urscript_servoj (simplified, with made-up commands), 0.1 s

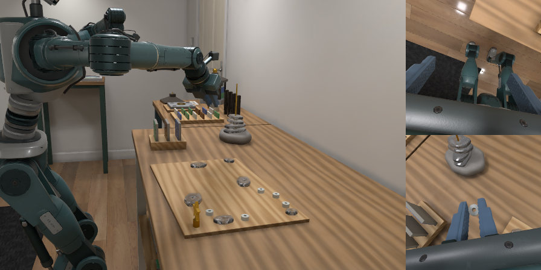R joints 96 72 -99 110 -90 42 1, 529 -258 182, 56 43 -71, 61 -79 0, 15. L joints 101 51 -75 131 -69 103 -97, 309 170 250, 0 0 -100, 0 -100 0, 110. Torso joints 413. Base. Camera 19 -1359 387, 39 89 -25, 92 -39 2
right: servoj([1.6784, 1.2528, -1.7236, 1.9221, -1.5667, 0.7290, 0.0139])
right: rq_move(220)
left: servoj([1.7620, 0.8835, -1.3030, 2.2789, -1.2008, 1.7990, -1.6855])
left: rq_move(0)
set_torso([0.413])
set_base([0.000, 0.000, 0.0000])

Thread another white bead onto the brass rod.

right: servoj([1.7384, 1.0849, -1.7256, 1.8663, -1.7438, 0.7915, 0.3520])
right: rq_move(255)
left: servoj([1.7621, 0.8846, -1.3025, 2.2784, -1.2001, 1.7989, -1.6866])
